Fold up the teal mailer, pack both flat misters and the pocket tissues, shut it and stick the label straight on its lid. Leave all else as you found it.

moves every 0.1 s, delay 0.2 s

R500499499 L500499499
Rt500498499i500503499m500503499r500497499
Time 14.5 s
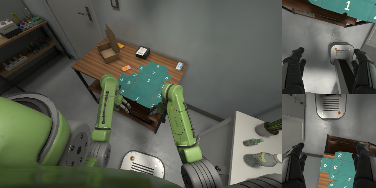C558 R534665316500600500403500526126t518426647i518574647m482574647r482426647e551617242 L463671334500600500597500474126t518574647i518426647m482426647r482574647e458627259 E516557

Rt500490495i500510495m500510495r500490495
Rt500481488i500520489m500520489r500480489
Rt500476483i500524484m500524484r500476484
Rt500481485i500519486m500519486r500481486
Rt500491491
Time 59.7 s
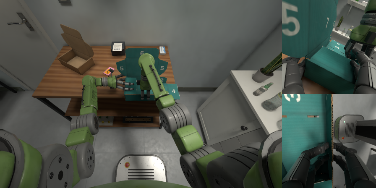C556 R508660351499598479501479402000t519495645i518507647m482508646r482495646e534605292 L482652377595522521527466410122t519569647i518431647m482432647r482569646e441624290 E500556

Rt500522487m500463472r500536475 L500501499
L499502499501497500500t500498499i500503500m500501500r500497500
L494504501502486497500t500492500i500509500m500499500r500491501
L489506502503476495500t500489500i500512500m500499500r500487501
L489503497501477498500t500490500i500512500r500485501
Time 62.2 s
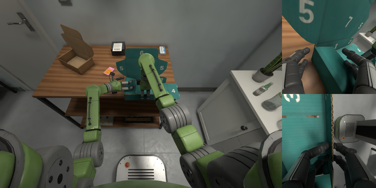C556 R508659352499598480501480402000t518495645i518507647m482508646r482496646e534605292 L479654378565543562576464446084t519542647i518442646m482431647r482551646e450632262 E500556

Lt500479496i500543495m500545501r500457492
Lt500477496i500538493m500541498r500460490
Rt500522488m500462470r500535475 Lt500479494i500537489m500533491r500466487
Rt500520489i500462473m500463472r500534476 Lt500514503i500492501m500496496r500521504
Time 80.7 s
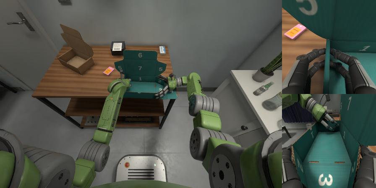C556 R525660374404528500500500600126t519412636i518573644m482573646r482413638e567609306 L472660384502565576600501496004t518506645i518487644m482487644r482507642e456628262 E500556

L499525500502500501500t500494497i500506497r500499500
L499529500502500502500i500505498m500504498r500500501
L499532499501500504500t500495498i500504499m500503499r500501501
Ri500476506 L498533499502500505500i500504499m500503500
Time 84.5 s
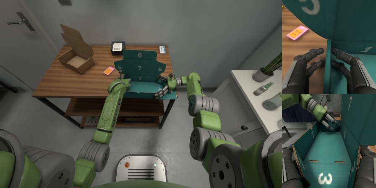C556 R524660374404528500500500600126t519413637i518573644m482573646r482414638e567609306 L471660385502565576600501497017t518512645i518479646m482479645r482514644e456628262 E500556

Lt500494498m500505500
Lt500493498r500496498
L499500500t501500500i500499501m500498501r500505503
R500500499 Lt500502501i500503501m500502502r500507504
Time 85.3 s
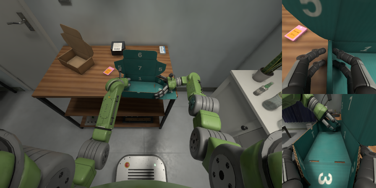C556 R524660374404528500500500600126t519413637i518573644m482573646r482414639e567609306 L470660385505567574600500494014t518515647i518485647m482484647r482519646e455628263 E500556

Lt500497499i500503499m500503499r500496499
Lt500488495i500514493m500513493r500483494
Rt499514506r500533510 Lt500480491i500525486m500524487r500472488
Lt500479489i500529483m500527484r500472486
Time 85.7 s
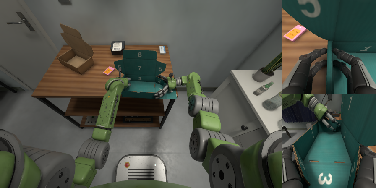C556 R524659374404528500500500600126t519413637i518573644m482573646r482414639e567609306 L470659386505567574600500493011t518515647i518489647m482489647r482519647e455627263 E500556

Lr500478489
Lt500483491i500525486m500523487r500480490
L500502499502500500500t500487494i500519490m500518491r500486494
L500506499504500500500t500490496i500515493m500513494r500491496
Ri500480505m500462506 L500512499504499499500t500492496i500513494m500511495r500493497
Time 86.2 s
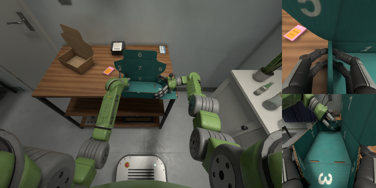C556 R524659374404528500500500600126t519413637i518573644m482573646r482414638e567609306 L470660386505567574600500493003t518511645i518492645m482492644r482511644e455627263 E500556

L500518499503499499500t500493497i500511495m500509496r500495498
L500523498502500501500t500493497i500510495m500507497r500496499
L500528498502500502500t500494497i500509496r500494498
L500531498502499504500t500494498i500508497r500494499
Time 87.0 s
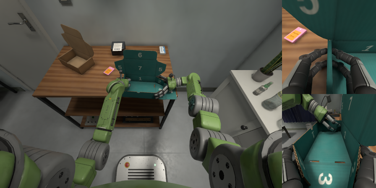C556 R524659375404528501501500600126t519413637i518573644m482573646r482414639e567610308 L471661388504563577600504491005t519511645i518490645m482492644r482513645e455629264 E500556

Li500508497
L499531498505496502500t500497499m500505498r500496499
L499532498504496502500
Rt500513505i500479505r500531510 L499534498503496503500
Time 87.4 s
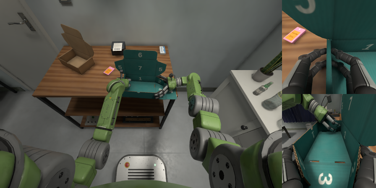C556 R525659375404528501501500600126t519413637i518573644m482573646r482414639e567610307 L471661388504565576599505490005t519510645i518489645m482491645r482513644e456629265 E500556

L499535499504496505500
L500536499505496507500
L500536499504496503500
L500537498504495496500
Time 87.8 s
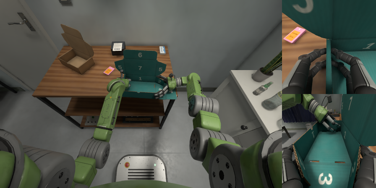C556 R524659375404528501501500600126t519413637i518574644m482573646r482414639e567610308 L471661388503565576599508490005t519511645i518489645m482492644r482514645e456628266 E500556

L500536498504494495500
Rt500512505i500477505 L499536498504495498500
hold
hold
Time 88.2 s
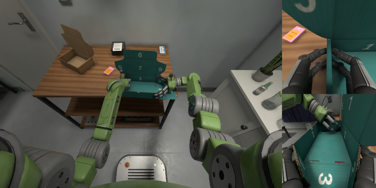C556 R524659375404528501501500600126t519413637i518574644m482573646r482414639e567610308 L471661388505566575599504490005t519511645i518490645m482491644r482513645e456628266 E500556

L498536498504496505500
Rt500507503i500487504m500469506r500524508 L499535498505496507500t499496499i500509497m500507498r500495498
Rt500504502i500492503m500474506r500518507 L499535499505496509500
Rt500502501i500495502m500478506r500515506 L500535499505496509500
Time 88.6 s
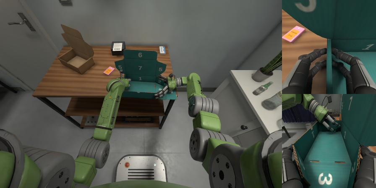C556 R525659375404528501501500600126t519413637i518573644m482573646r482414639e567610308 L471661388505566575599504490005t519511645i518490645m482491644r482513645e456628266 E500556

Rt500501500i500498501m500481505r500512505 L501535498505495507500t500495498m500505498
Rt499500500m500482505r500510505 L501536499505495505500
Rt500499500i500498501m500484505r500509505 L502536499
Rt500499500i500499501m500485505r500508504
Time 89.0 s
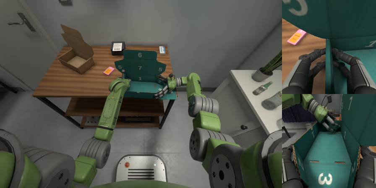C556 R524659375404528501501500600126t519412636i518575644m482574646r482413638e567610308 L470661388498565576598516489005t519512646i518490645m482495644r482517646e456628266 E500556

Rr500507503
Rt499503502i500505498m500490504r500511505
Ri500505497m500490503 Lt500496498i500506497m500501499r500492497
Rr500510504 L503536498505495497500t500499499i500502499r500497499
Rt500501500i500503498r500509504 Lt500501500i500499500m500499500r500500501
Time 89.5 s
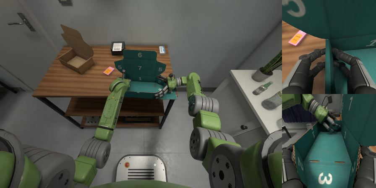C556 R524659375404528500500500600126t519411636i518577643m482575646r482414638e567610308 L469661388497565576598518488005t519512645i518490645m482495643r482518646e456628266 E500556

Rr500508504 L503537498505495496500t500501500i500499500m500498500r500501500
L503537498505495496500m500499500
L502538498
Rm500488504 L501539497
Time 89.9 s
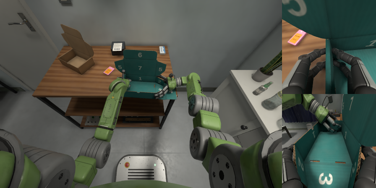C556 R524659375404528500500500600126t518412637i518581641m482576645r482415639e567609308 L470661388499565576598516488008t519513645i518489645m482494643r482519646e456628266 E500556

L501540497
hold
L501541497
hold
hold
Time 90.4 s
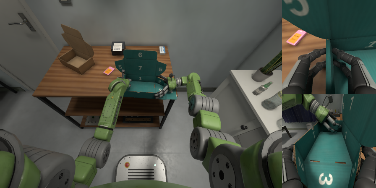C556 R524659375404528500500500600126t518413637i518582640m482576645r482415639e567609309 L470661389500565576598514488009t519514645i518489645m482494643r482520646e456628267 E500556

Rm500489504 Lt499499500
Lr500499500
hold
L500541495t500502501i500500501m500496503r500499501
L500540495504495498500i500502501m500498503r500497501
L499538495m500499503r500502501
L498537494504495498500i500504500m500503501r500502500
L497536494504496498500i500499500m500504500
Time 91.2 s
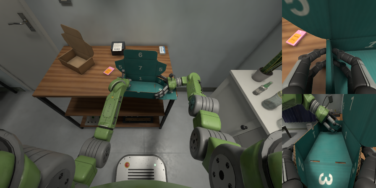C556 R524659375404528500500500600126t518413637i518582640m482576645r482415639e567610308 L470661389501565576598513488010t518515646i518489646m482491646r482519646e456628267 E500556

Rr500509504 L497536494504496499500t500495498i500507497m500506497r500491497
Rm500490504 L496535493t500486494i500520490m500518490r500477492
Lt500478489i500532481m500530480r500468484
Lt500479489i500533479m500532478r500470483
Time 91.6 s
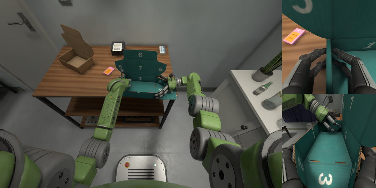C556 R524659374404528500500500600126t518412636i518582640m482576645r482414639e567610308 L471661388504565575599508488009t518515646i518489647m482493647r482519646e456628266 E500556

Rm500491503 Lm500531479r500471484
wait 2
L495536493506498507500
L496537493506499510500
L496538493506500512500
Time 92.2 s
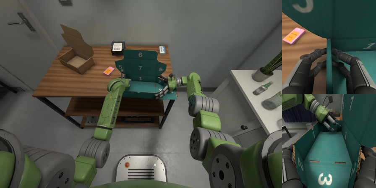C556 R524659374404528500500500600126t518412636i518582640m482575645r482414639e567609308 L471661388504566575599507489003t519510645i518491646m482494646r482513645e456628266 E500556

L496539493507500511500
L497539492507501511500
L497540492507501511500
L497541493506500509500
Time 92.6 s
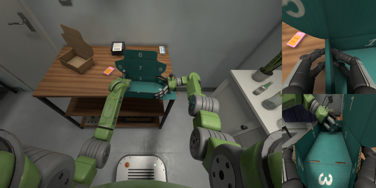C556 R524659375404528500500500600126t518412636i518582640m482576645r482414639e567609308 L470661388499564577597519485003t518510645i518490646m482497645r482516645e456628266 E500556

L497542493506499507500
hold
L496543492505498503500
L496543492
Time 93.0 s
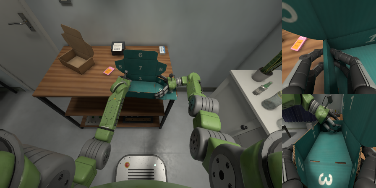C556 R524659375404528500500499600126t518412636i518582640m482576645r482415639e567610308 L471660389496562579594530482003t519508644i518489647m482499644r482519645e456629266 E500556

hold
R499502503499500500500 L499503503500500500500
hold
Rt500502501m500493503r500511505
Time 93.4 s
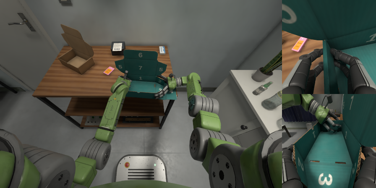C556 R524659375404528500500498600126t518412636i518582640m482576645r482414639e567610308 L471660389496562578593530481004t519508644i518488647m482499644r482519645e456629265 E500556

hold
R499498496501500500500
R499499498t500502501m500495502r500507504 L499501497504501502500t500485491i500533480m500525482r500468484
Rt500500501m500497501r500502501 L499502497503499499500t500486493i500531483m500522485r500471487
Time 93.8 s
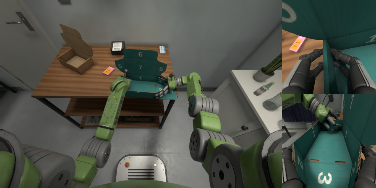C556 R524659373404528500500499600126t518412636i518582640m482575645r482415639e567610305 L471660388496564577594528481003t519508644i518489646m482498644r482518645e457628264 E500556

Rt500499499m500499500r500499499 L499503496503497495500t500488493i500529484m500520486r500473488
R498500498499501500500t500499499m500500501r500499499 L499503494503496493500t499489494i500527486m500519487r500474489
R496499497499502500500i500499501m500500501e497508493 L499503493502495492500i500525487m500520487r500476490
R494498496m500499500e496510491 L499503492502495491500i500523488r500478491
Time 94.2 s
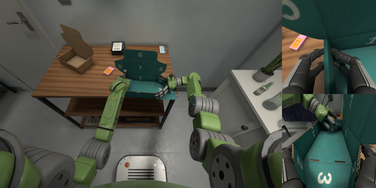C556 R524660373404528500500498600126t518410635i518582640m482575645r482413638e567610305 L470660387498563577596522485004t519509644i518489646m482497645r482517645e456628263 E500556

R493498496500502501500t500501502i500502500m500497501r500503502e496511491 L500503493502495491500t500488494i500522489m500520487r500480492
R493499497500502501500t500505504i500496502m500490503r500510505e496509491 L500504494502495490500m500520488r500482493
R494500497500502501500t500509506i500489505m500483506r500516508e496507493 L500504494501495491500i500520490r500484493
Rt500507504i500493503m500488505r500512507 L500504495501496494500
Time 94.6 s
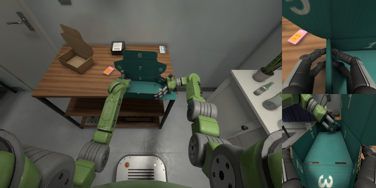C556 R523659372404528502502499600126t518409635i518582641m482577645r482411637e566613302 L470660385501563577599510491004t518511645i518491646m482494645r482514645e456629261 E500556

R495500499t500504502i500501499m500493503r500508504 Li500518491r500487494
Rt500502501i500506497m500495502r500506503
Rt500501501i500507497m500496502r500504503
Rt501500500m500497501r500503502 Li500517492r500488495
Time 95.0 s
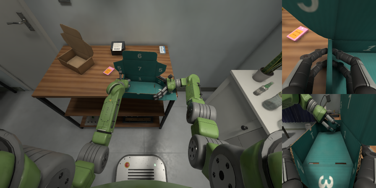C556 R522659372404527502502499600126t518410635i518578643m482576645r482411637e565615300 L470660384502563577600503495004t518512645i518492646m482493646r482513645e455629260 E500556

Rt500501501i500501500m500498501r500502502 Lt500492496i500510495m500514493r500493497
Rt500501500i500497501m500499500r500501500 L501503497t500499499i500502499m500503499r500499499
R497501500500501500500t499500500i500497501m500501500r500500499 Lt500501500i500499500m500499500r500501500
Rt500499499i500499500m500501500r500499499 L501502498
R498501499i500501499 L500502498
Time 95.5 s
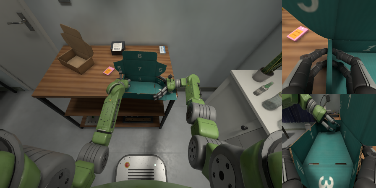C556 R522659372404527503503499600126t518408635i518583641m482578644r482410636e565615300 L470660384502563577600503495005t518512645i518491646m482492646r482513645e455629260 E500556

L500501498
Rm500499500
Li500502499m500503499
Lt500498499r500498499
Rm500499500 Li500503499
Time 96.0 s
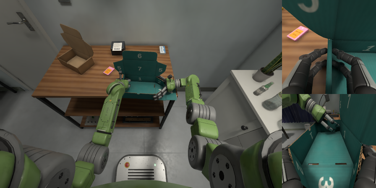C556 R522660372404527503503499600126t518407633i518582640m482579644r482408635e565615300 L470660384502563578600503495008t518514645i518489646m482490646r482515645e455629260 E500556

Lm500504499
R502500498i500504499m500500499r500503502 L500502499501500500500
R515498494502502498500i500498503m500502499r500509506 L500503499502501500500i500503499
R529496490503503495500i500493505m500503499r500512508 L501505499503502500500m500504499
R536496490502503491500i500489507m500503499r500511508 L501508498503502500500t500498500i500503499r500498500
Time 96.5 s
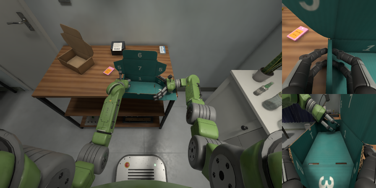C556 R523660371404528503503499600126t518407633i518584640m482579643r482410636e565615300 L470660384503563578600503495007t518513645i518490646m482491646r482514645e455629259 E500556

R534498494501501488500i500501500r500510507 L500512499504501500500
R526499498499500484500r500512504 Lt500497499
R519499500499501482500i500505497r500514502
R510498500499501483500t500499500r500512501 Lt501496499
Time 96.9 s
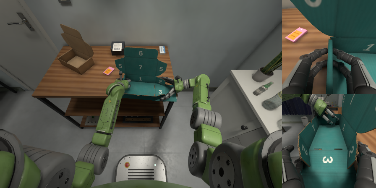C556 R537659369409541508506495600126t518407634i518579644m482582642r482423645e568615294 L470660385504561579600503492007t518514646i518491646m482492646r482514645e455630260 E500556

R504498499499501484500r500512500 L498511498r500497499
R501497499499500485500r500511500 Lm500504499
R500497499498500486500r500511500 Lt500496498m500504498
R499497500499500487500r500511500
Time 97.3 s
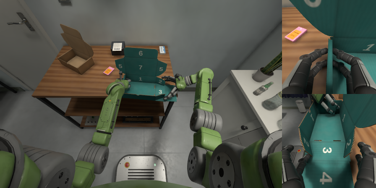C556 R541659369422561508507495600126t518406634i518582642m482582642r482440647e567614291 L471661385504562578600503492006t519513646i518491646m482492646r482514645e455629260 E500556

R498498500499500487500r500511500
R497498500499500488500r500511500 Lt500496498
R497497500499501490500t500511507i500488505m500490505r500506500
R497498500499501491500t500518510i500477508m500479508r500514499
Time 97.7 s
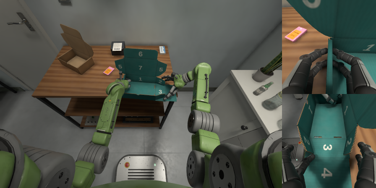C556 R542659369434575507506496600126t518406634i518582642m482582642r482453647e563613290 L470661385504563578600503492006t518513645i518491646m482492646r482514645e455629260 E500556

R497499500500500492500t500508506i500496503m500496503r500502500 Li500503498
R497499500500500494500t500506505i500498500m500498501 Lr500497498
R497499500500500495500t500508504i500496498m500496498
R497499500499500496500t500515504i500489499m500489499 Lt500495498i500503499
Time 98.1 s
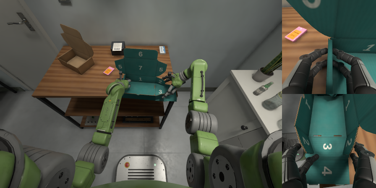C556 R541658369444583507506495600126t518419642i518571648m482571647r482462647e560612289 L471661385504563578600503492006t518513645i518491646m482492646r482514645e455629260 E500556

R497499500499500497500t500517502i500489500m500490499 Lm500505498
R497499500500500498500t500515501i500504500m500489500 Lr500497499
R497499499500500498500t500499500m500488500
Rm500488500
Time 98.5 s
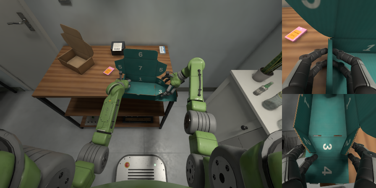C556 R540658369449586507506496600110t518436647i518562646m482561646r482459647e559611289 L471661385504562578600503492006t518513645i518491646m482492646r482514645e455629260 E500556

R498500500500500499500m500488500
Rt500509501i500494502m500496501r500505500
Rt500517501i500483503m500489500r500515498
Rt500522501i500473504m500480499r500523496
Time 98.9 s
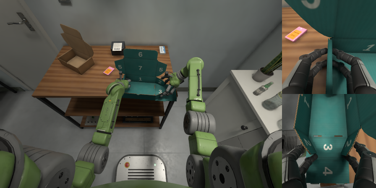C556 R540658369450586507506496600120t518433647i518569646m482547647r482459647e558611289 L470661385504562578600503492006t518513645i518491646m482492646r482514645e455629260 E500556

Rt500518500i500474502m500479498r500521495 Li500504499
Rt500517499i500474498m500480496r500519495 Lr500497500
R499500501t500517497i500479496m500485496r500514496
Rt500517497i500483495m500487496r500513497 Lt500495497m500506498
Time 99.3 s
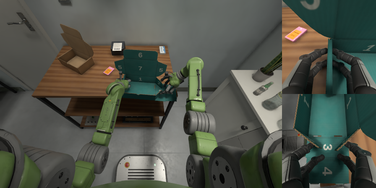C556 R540658369450586507506496600075t518455648i518546650m482528646r482482643e558612289 L470661385504563578600503492006t518513645i518491646m482492646r482514645e455629260 E500556

Rt500515497m500490498r500511499
Rt500508500i500495499m500495501r500506502 Lr500497499
Rt500494501i500502500m500510504r500492505
Rt500490502i500505501m500521504r500468506
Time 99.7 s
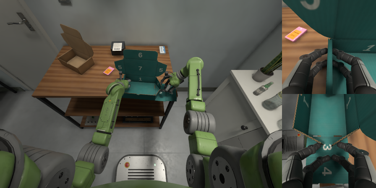C556 R540658369450586507506496600039t518474645i518529645m482513642r482497640e558611290 L470661385504563578600503492006t518513645i518491646m482492646r482514645e455629260 E500556

R497500499 Lt500499500i500506498r500496499
R494500497500502500500t500494501i500506501m500515502r500476502 Lt500494498i500513494m500513494r500489496
R488500496500503500500t500493500i500508500m500512500r500485500 Lt500489496i500521490m500521490r500481492
R479501497t500493500i500509500m500510500r500489500 Lt500488495i500521489m500521489r500480491
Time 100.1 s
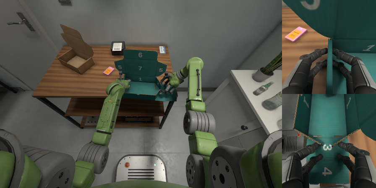C556 R539658369450586507506496600051t518465646i518533646m482531646r482471647e558611289 L470661385504563578600503492006t518513645i518491646m482492646r482514645e455629260 E500556

R469503500500501500500t500494500i500508500m500507500
R460505502t501495500i500506500r500496500 L499511498504500499500
R456506504i500506501
R458507504
